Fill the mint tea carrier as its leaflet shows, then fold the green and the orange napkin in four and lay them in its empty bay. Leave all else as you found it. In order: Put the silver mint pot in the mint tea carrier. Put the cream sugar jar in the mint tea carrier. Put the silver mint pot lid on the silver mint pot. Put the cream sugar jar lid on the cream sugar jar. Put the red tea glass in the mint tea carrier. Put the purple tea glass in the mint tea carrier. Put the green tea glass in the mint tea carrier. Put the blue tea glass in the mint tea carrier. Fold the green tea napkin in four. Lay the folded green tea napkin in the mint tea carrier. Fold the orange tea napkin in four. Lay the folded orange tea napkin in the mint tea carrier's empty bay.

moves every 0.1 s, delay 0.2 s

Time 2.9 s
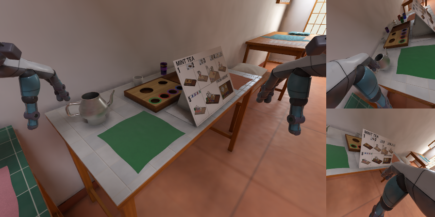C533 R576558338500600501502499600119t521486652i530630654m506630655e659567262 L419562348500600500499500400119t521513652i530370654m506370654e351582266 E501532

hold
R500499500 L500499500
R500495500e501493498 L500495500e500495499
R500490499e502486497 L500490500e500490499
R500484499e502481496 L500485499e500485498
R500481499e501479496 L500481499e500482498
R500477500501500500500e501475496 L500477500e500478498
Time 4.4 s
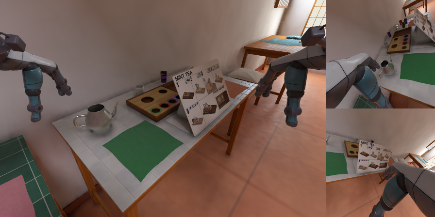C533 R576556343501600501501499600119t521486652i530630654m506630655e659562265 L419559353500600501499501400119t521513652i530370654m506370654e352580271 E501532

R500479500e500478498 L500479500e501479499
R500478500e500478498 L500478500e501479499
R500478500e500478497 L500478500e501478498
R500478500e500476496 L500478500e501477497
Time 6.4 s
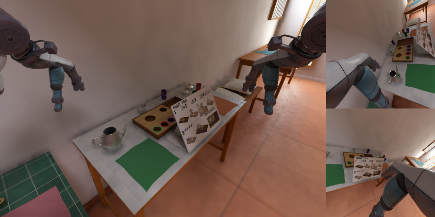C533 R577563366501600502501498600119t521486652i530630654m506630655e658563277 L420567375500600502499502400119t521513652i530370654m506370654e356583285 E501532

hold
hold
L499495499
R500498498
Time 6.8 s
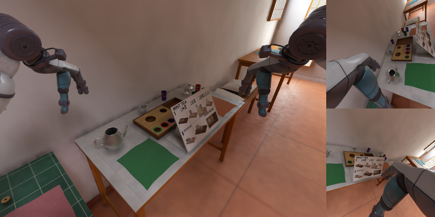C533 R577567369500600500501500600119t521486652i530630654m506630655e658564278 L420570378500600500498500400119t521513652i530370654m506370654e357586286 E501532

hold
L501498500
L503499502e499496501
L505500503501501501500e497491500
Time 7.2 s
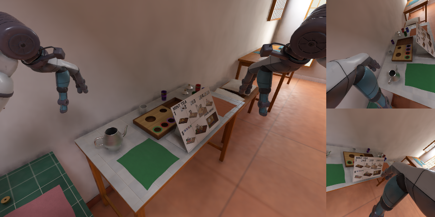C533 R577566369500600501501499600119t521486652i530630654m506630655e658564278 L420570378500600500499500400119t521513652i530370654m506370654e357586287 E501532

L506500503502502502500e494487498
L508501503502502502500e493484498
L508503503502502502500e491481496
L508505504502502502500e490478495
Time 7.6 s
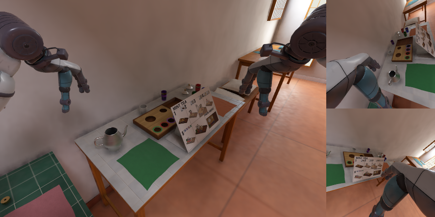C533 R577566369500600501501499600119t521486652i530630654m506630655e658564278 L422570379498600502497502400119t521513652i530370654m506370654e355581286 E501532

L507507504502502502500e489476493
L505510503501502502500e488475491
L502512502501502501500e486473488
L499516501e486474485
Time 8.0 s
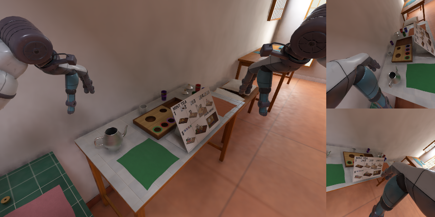C533 R577566369500600501501499600119t521486652i530630654m506630655e658564278 L425573381494600504494503400119t521514652i530370654m506370654e350571284 E501532

L495519499500500500500e486475483
L492519498e486476481
L489521496500500499500e486478479
L488522495499499498500e487481479
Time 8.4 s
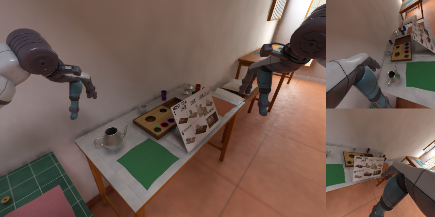C533 R577566369500600501501499600119t521486652i530630654m506630655e658564278 L424580382492600504493503400119t521514652i530370654m506370654e345560278 E501532

L487521494499498497500e488483479
L486520493499498497500e489485479
L486520493499498497500e491488481
L487516494499498497500e492490483
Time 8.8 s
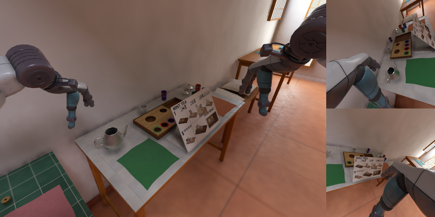C533 R577566369500600501501499600119t521486652i530630654m506630655e658564278 L419590379494600502495502400119t521514652i530370654m506370654e340553269 E501532

L489515494499498497500e494493486
L491513494499499497500e496496489
L493508496499499498500e496496490
L496505497
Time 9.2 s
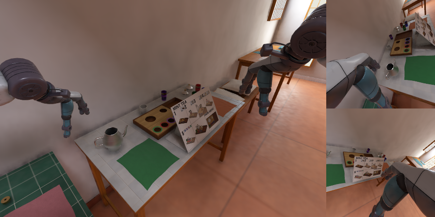C533 R577566369500600501501499600119t521486652i530630654m506630655e658564278 L414597376498600501497501400119t521514652i530370654m506370654e337550263 E501532

L498502499
L500501500500500499500
L500500500
hold
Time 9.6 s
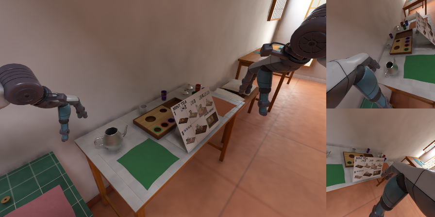C533 R577566369500600501501499600119t521486652i530630654m506630655e658564278 L413599376500600500498500400119t521514652i530370654m506370654e337549262 E501532

hold
hold
R498500499499500501500
R495501498499501503500e501498499
R492502498499501505500e502496498
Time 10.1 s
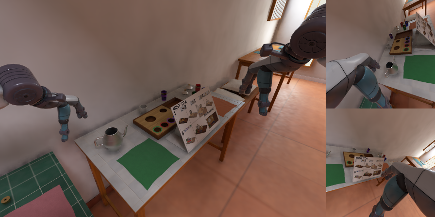C533 R577566369500600501501499600119t521486652i530630654m506630655e658564278 L413599375500600500498500400119t521514652i530370654m506370654e337549261 E501532

R488502496498501507500e503495497
R485503494497501509500e503494496
R482503493496502511500e504492494
R480504491495503513500e505492493
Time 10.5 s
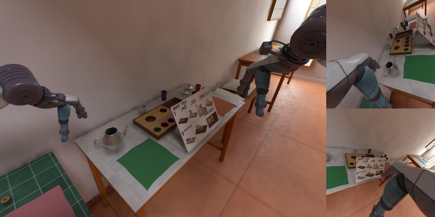C533 R572567367492600498503502600119t521486652i530630654m506630655e658562277 L413599375500600500498500400119t521514652i530370654m506370654e337549261 E501532

R478504489494504516500e505492492
R476504488492505518500e506491491
R474501486491507520500e506488490
R473501484489508521500e507488489
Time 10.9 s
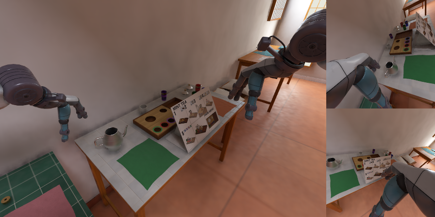C533 R563569363472596491506511599119t521486652i530630654m506630655e660558275 L413599375500600500498500400119t521514652i530370654m506370654e337549261 E501532

R473499482486510523500e507489488
R473497482484512525500e507488486
R475494482482514526500e508488483
R476492483479515527500e508488483
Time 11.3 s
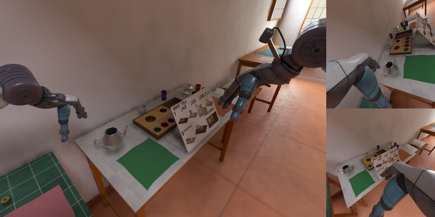C533 R550568355443580480512532594119t521486652i530630654m506630655e663553270 L413599375500600500498500400119t521514652i530370654m506370654e337549261 E501532

R479488484476517529500e508489482
R482485487473520530500e509490480
R487484491470522530500e508492480
R492482496468523531500e508491478
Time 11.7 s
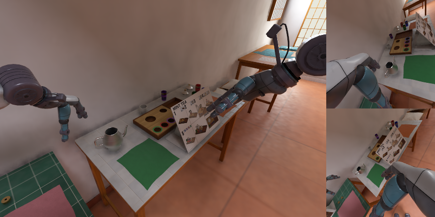C533 R539563348413543477513565575119t521486652i530630654m506630654e666549263 L413599375500600500498500400119t521514652i530370654m506370654e337550261 E501532

R498481501466525532500e508490476
R502480508464526532500e507493479
R504476517463525533500e504496487
R505471527464524535500e502497494
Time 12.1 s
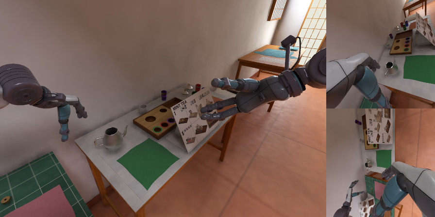C533 R535553348400494502495594532119t521486652i530630654m506630654e669545254 L413599375500600500498500400119t521514652i530370654m506370654e337550261 E501532

R508471535465524536500e501496498
R514475539465524536500e500495500
R520481540465523536500e499496502
R526490539464523536500e499497502
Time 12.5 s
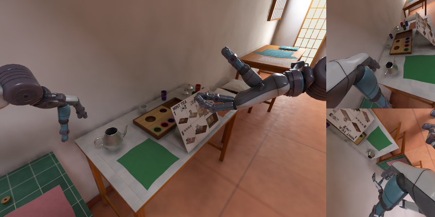C533 R538540362422461548451587491119t521486652i530630654m506630654e670543253 L413599375500600500498500400119t521514652i530370654m506370654e337549261 E501532

R531499539463523535500e500497501
R535506537464523535500e500496500
R537515534464523535500e500497500
R537523529465524534500
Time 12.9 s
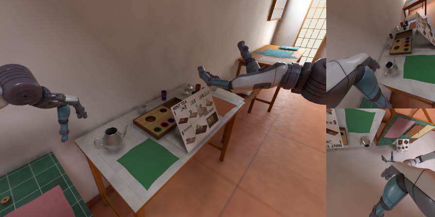C533 R551536380465470589411540478119t521486652i530630654m506630654e669541254 L413598375500600500498500400119t521514652i530370654m506370654e337549261 E501532

R537528523466524533500
R536535517466523531500
R534536512468523530500e499493501
R532540506469524529500e499493501
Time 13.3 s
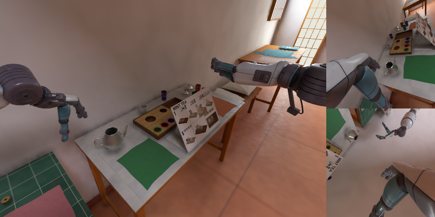C533 R569549393503513599401487505119t521486652i530630654m506630654e669541254 L413599375500600500498500400119t521514652i530370654m506370654e337549261 E501532

R529541500471524527500e499495501
R526540495472524525500e499497502
R523539491474524523500e499496502
R520537487475523521500e500495500
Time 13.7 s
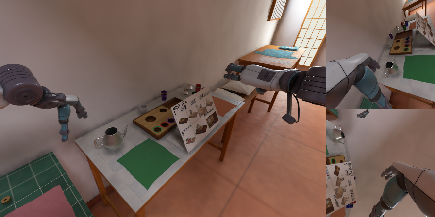C533 R583567394518559578422461548119t521486652i530630654m506630654e669539254 L413599376500600500498500400119t521514652i530370654m506370654e337550261 E501532

R517534484477521518500e499496501
R515532482478520516500e500496500
R512528482480520514500e500496501
R510524482482518512500e499496502
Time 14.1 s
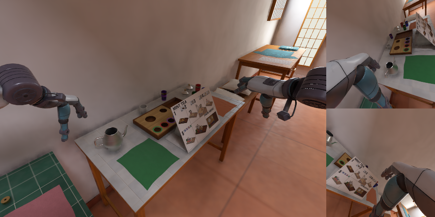C533 R591584387516588545455466582119t521486652i530630654m506630654e669537254 L413599375500600500498500400119t521514652i530370654m506370654e337550261 E501532

R508521482484516510500e500496500
R506518482486515509500e499496501
R504514484488513507500
R504513486489510505500
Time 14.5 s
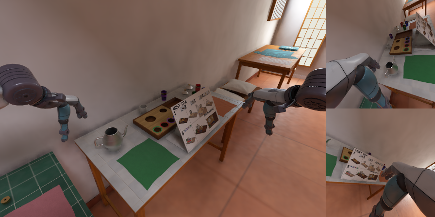C533 R595595378508598518483483597119t521486652i530630654m506630654e669536254 L413599375500600500498500400119t521514652i530370654m506370654e337549261 E501532

R503510489491508504500
R502507491494507503500
R501504494496505502500
R501502497497502501500
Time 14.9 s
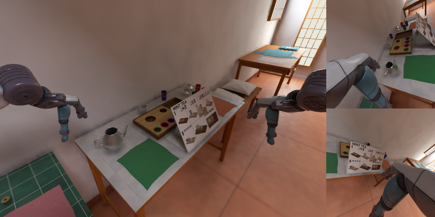C533 R596600372501600503499497600119t521486652i530630654m506630654e669536254 L413599375500600500498500400119t521514652i530370654m506370654e337549261 E501532

R500501499
hold
hold
hold
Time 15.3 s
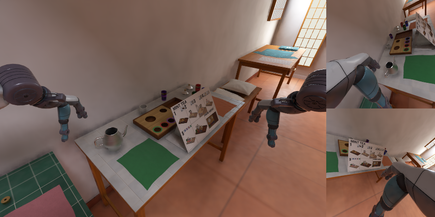C533 R596601371500600500502500600119t521486652i530630654m506630654e669536255 L413599375500600500498500400119t521514652i530370654m506370654e337549261 E501532

hold
B501498501
B502497502
B503495503
B504493503
B505491504
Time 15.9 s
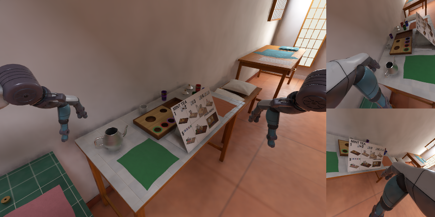C533 R596601371500600500502500600119t521486652i530630654m506630654e669536255 L413599375500600500498500400119t521514652i530370654m506370654e337549261 E501532

R501500500 B506490505
B507489507
B508487507
B509485508
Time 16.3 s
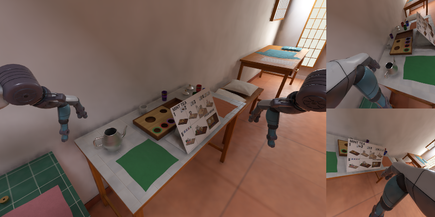C533 R596601371500600500502500600119t521486652i530630654m506630654e669536256 L413599375500600500498500400119t521514652i530370654m506370654e337549261 E501532

B510484509
B511482510
B511480510
B512479511
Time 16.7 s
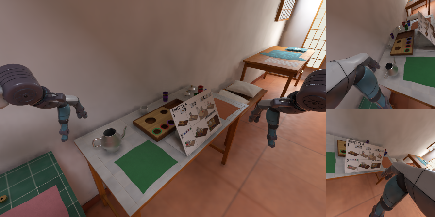C533 R596601371500600500502500600119t521486652i530630654m506630654e670536256 L413599375500600500498500400119t521514652i530370654m506370654e338549261 E501532

B513478512
B515477513
B515475514
B516474514
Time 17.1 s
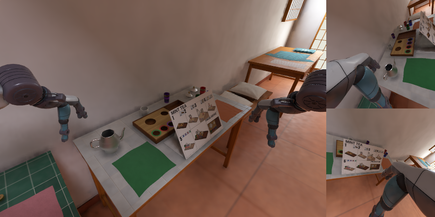C533 R596601371500600500502500600119t521486652i530630654m506630654e670536257 L413599375500600500498500400119t521514652i530370654m506370654e338549261 E501532

B517472515
B518471516
B518470516
B519469516
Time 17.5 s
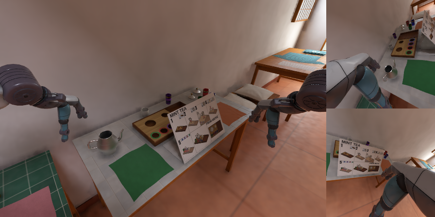C533 R596601371500600500502500600119t521486652i530630654m506630654e670536257 L413599375500600500498500400119t521514652i530370654m506370654e338549261 E501532

B520468517
B520467519
B521466519
B521465519
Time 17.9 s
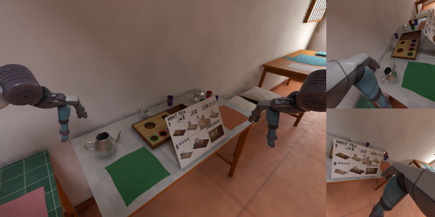C533 R596601371500600500502500600119t521486652i530630654m506630654e670536257 L413599375500600500498500400119t521514652i530370654m506370654e338549261 E501532

B522464519
B523463520
B523462521
B523462521
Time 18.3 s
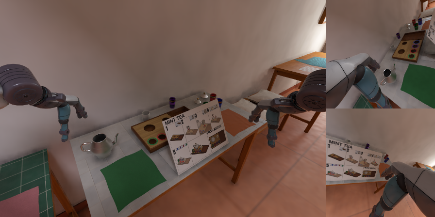C533 R596601371500600500502500600119t521486652i530630654m506630654e671536257 L413599375500600500498500400119t521514652i530370654m506370654e339549261 E501532

B524461521
B525461521
B525460522
B525460522
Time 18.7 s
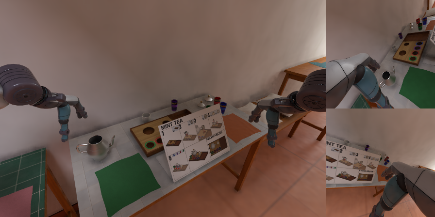C533 R596601371500600500502500600119t521486652i530630654m506630654e671536257 L413599375500600500498500400119t521514652i530370654m506370654e339549261 E501532

B525459522
B525459522
B525459523
B525458523
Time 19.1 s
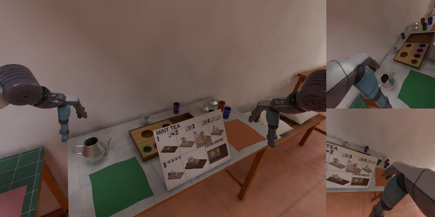C533 R596601371500600500502500600119t521486652i530630654m506630654e671536257 L413599375500600500498500400119t521514652i530370654m506370654e339549261 E501532

B526458523
B526458522
B526459522
B526459523
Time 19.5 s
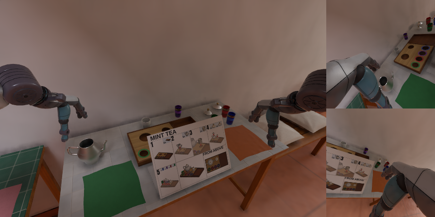C533 R596601371500600500502500600119t521486652i530630654m506630654e671536257 L413599375500600500498500400119t521514652i530370654m506370654e339549261 E501532

B526458523
B525458522
B525459522
B525460522
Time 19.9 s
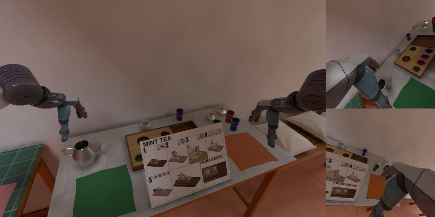C533 R596601371500600500502500600119t521486652i530630654m506630654e671536257 L413599375500600500498500400119t521514652i530370654m506370654e339549261 E501532

B525460522
B524460522
B524461522
B524461521
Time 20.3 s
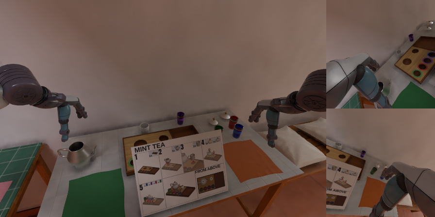C533 R596601371500600500502500600119t521486652i530630654m506630654e670536257 L413599375500600500498500400119t521514652i530370654m506370654e338549261 E501532

B523462520
B523463520
B523464520
B522464520
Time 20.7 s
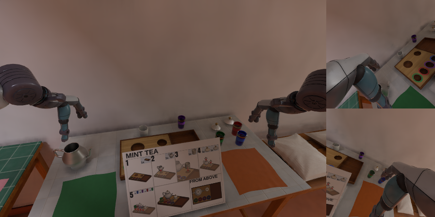C533 R596601371500600500502500600119t521486652i530630654m506630654e670536257 L413599375500600500498500400119t521514652i530370654m506370654e338549261 E501532

B521465519
B520466518
B520467518
B520468517
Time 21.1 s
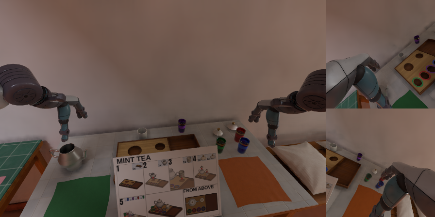C533 R596601371500600500502500600119t521486652i530630654m506630654e670536256 L413599375500600500498500400119t521514652i530370654m506370654e338549261 E501532

B519469517
B518471516
B517472515
B516473514
